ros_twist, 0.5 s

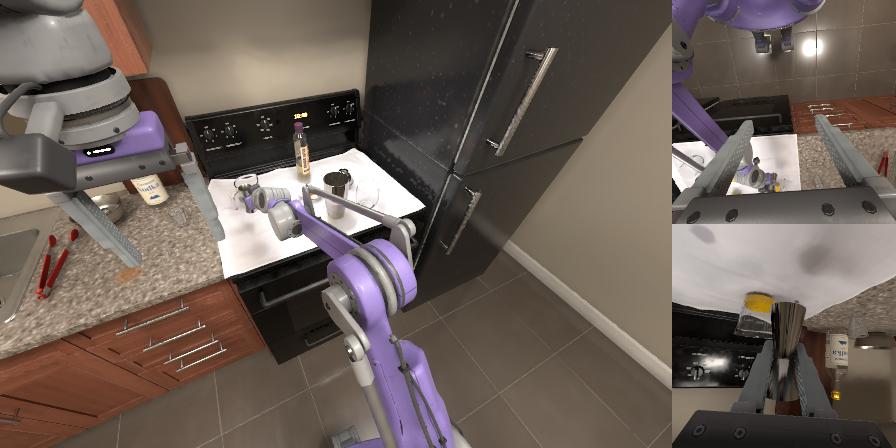R 764 -44 122, 84 26 -48, -30 95 0, 26. L 282 53 449, 0 0 -100, 0 100 0, 80. Camera 31 -34 673, 63 -30 -72, -43 -90 0

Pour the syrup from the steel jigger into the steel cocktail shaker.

right_twist: {linear: {x: -0.044, y: -0.147, z: 0.117}, angular: {x: 0.00, y: 0.00, z: 0.00}}
right_gripper: {position: 0.000}
left_twist: {linear: {x: 0.000, y: 0.000, z: 0.000}, angular: {x: 0.00, y: 0.00, z: 0.00}}
left_gripper: {position: 0.080}
